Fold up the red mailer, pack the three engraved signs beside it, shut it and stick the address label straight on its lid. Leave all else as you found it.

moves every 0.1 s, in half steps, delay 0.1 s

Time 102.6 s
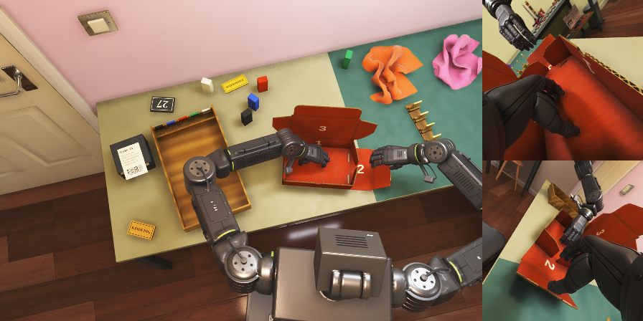C572 R596839353490599501401490514049t512508604i517570605m504570605r490571602l477573592e660789288 L542857362501600501400501505063t512500605i518423605m504424605r489422603l477422591e453797334

R448562505498498482500
R438550504
R430530505
R430516507e472512539
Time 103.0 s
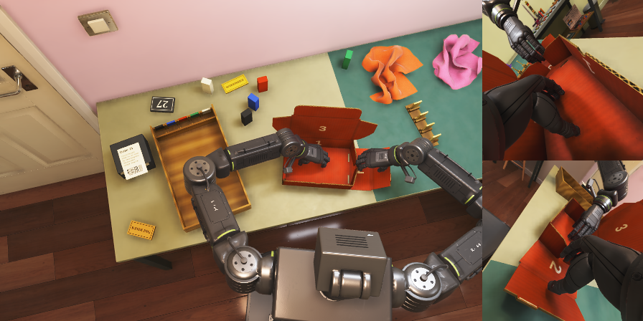C572 R587848354500600500401500513049t512508604i517570605m504570605r490571602l477573592e655792296 L542857362501600501400500505063t512500605i518423605m504424605r489422603l477422591e453797334

R444508506e479504530
R462502504
hold
R498496500500500502500
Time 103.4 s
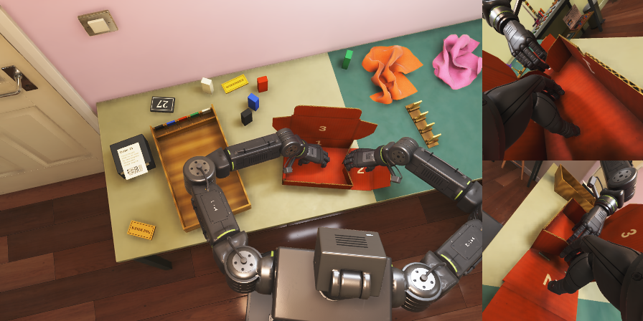C572 R579850355500600500401500513049t512508604i517570605m504570605r490571602l477573592e651793301 L542857362500600501400500505063t512500605i518423605m504424605r489422603l477422591e453797334

R532486497501500508500
R568474495502500516500
R592462493505500526500
R600454494505500534500
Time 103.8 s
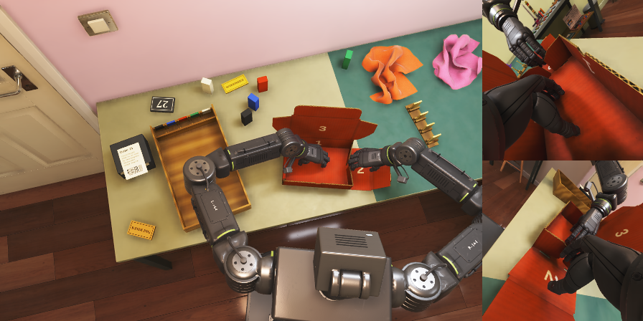C572 R584847354495600501401495513049t512508604i517570605m504570605r490571602l477573592e654793298 L542857362500600501400500505063t512500605i518423605m504424605r489422603l477422591e453797334

R596448494506500540500
R592450497504500542500
R572486499504500542500
R552532499504500540500e504524476
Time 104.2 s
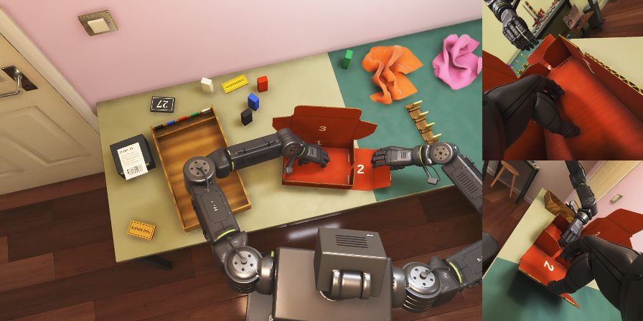C572 R599839353474596504404474512049t512508604i517570605m504570605r490571602l477573592e660792286 L542857362501600501400500505063t512500605i518423605m503424605r489422603l477422591e453797334

R526578499504500536500e491542495
R510596501503500528500
R500576502502500518500
hold
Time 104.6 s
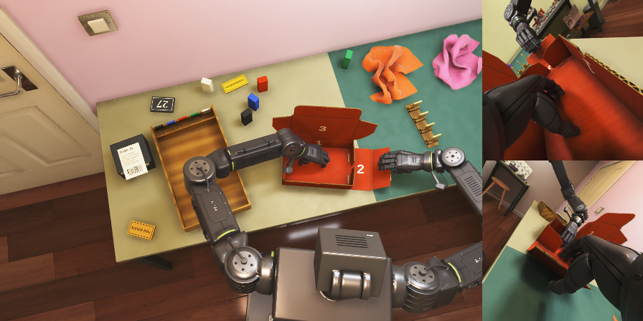C572 R604850353455589506411455511049t512508604i517570605m504570605r490571602l477573592e660797283 L542857362501600501400500505063t512500605i518423605m503424605r489422603l477422591e453797334

R498514500
hold
hold
R478500502500500502500
R458500504500500504500
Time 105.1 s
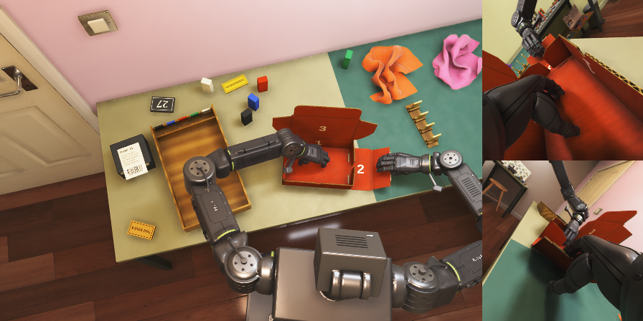C572 R604853353453588506413453511049t512508604i517570605m504570605r490571602l477573592e659800284 L542857362501600501400500505063t512500605i518423605m504424605r489422603l477422591e453797334

R442502506501500506500
R438498506
R444474506500500504500
R450446505
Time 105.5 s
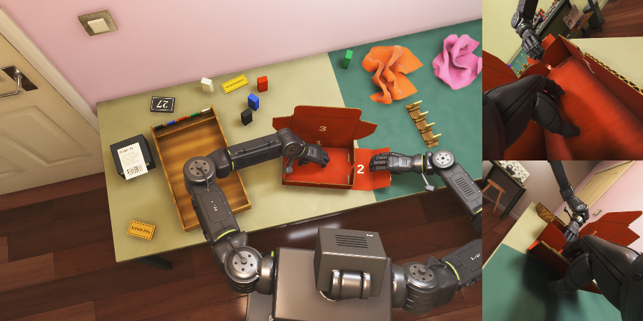C572 R596853354451587506414451511049t512508604i517570605m504570605r490571602l477573592e657802285 L542857362501600501400500505063t512500605i518423605m504424605r489422603l477422591e453797334

R450424505500500498500e507468509
R442418506499500492500
R426422507499500490500
R412432509499500488500
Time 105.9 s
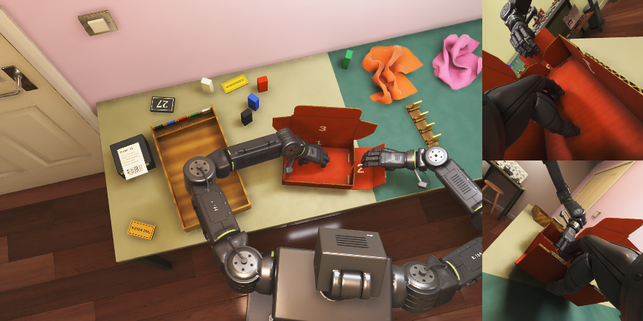C572 R588843355452587506413451511051t512506604i517570605m504570605r490571602l477573592e658799287 L542857362501600501400501505063t512500605i518423605m504424605r489422603l477422591e453797334

R404450510499500488500t500503500
R400466510499500488500t500504500
R404486510499500488500e468486560
R418496508499500490500t500505500e469486553
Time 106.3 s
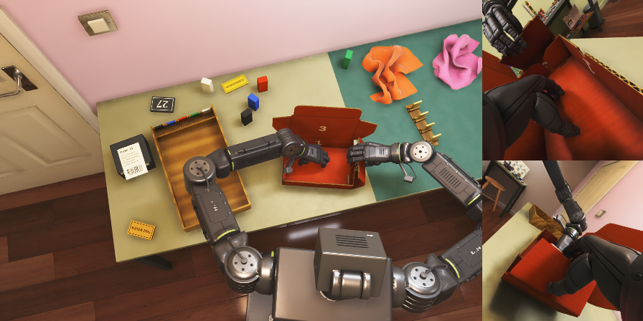C572 R574834356458591505410458512052t513505604i517570605m504570605r490571602l477573592e655795294 L542857362501600501400501505063t512500605i518423605m504424605r489422603l477422591e453797334

R472488503
R532476497500500496500t500504500
R592472491
R624476490
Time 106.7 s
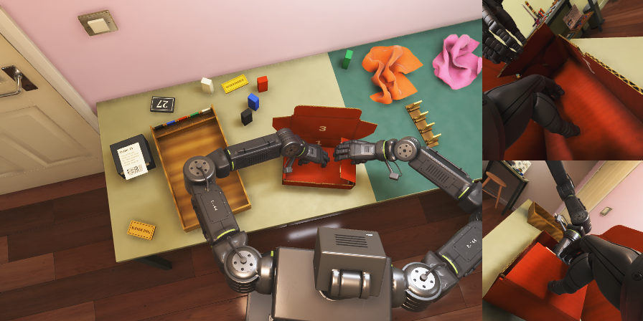C572 R567832357463593505408462512049t513509604i517570605m504570605r490571602l477573592e653793299 L542857362500600501400500505063t512500605i518423605m504424605r489422603l477422591e454797334

R637484486500502502500
R641488486500504504500t500499500e541480424
R641492486500506504500t500498500e535476428
R635506486500506504500
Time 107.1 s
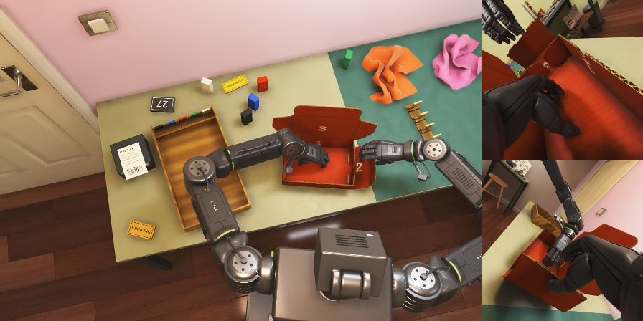C572 R588828355462592506408462512047t513510604i517570605m504570605r490571602l477573592e660790288 L542857362500600501400500505063t512500605i518423605m504424605r489422603l477422591e453797334

R605544489500506504500
R569578491
R534576497
R514548499500502500500
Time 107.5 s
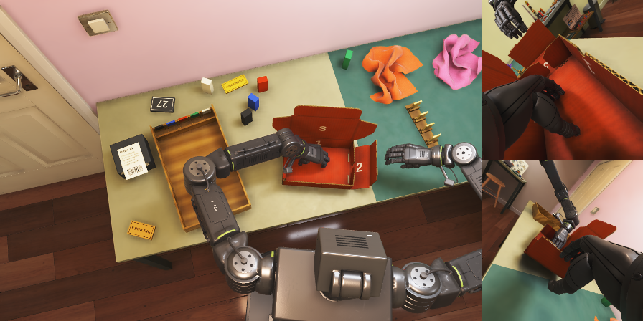C572 R606833353460591508410459515049t513509604i517570605m504570605r490571602l477573592e663789279 L542857362501600501400500505063t512500605i518423605m503424605r489422603l477422591e453797334

hold
hold
hold
hold
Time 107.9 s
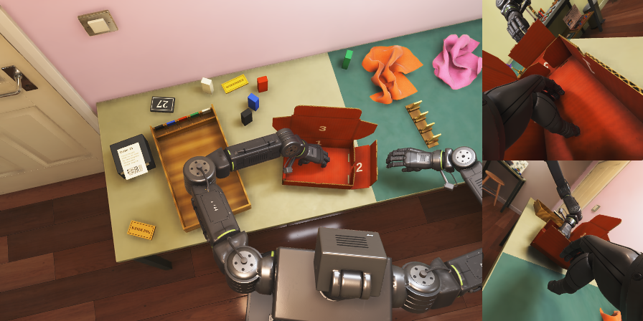C572 R608839352460591508410459516049t513509604i517570605m504570605r490571602l477573592e663791279 L542857362501600501400501505063t512500605i518423605m504424605r489422603l477422591e453797334

R476508502
R454516505
R442516504
R440506506500500502500
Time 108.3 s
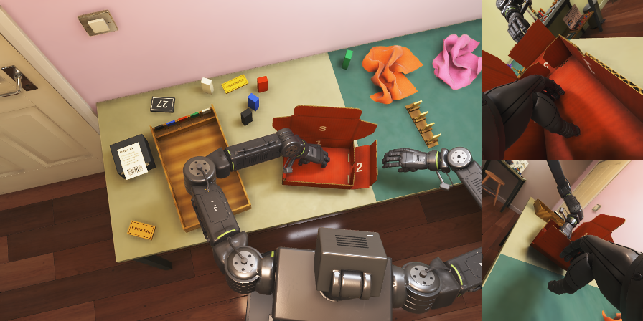C572 R604841353460591508410459516049t513509604i517570605m504570605r490571602l477573592e662792280 L542857362501600501400501505063t512500605i518423605m503424605r489422603l477422591e453797334

R422486508502498516500
R403472512505494530500e481526532
R403470512505492534500e479526534
R417480512505492528500
